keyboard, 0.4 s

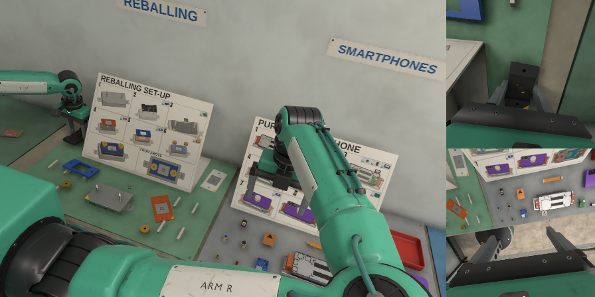R 179 537 512, 0 100 0, 95 0 -33, 110. L -461 770 1000, -1 100 0, -91 -1 42, 55. Base. Camera 793, 7 61 79, 99 -11 0

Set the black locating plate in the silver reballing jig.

L> a28 r28 s32 q8 x11
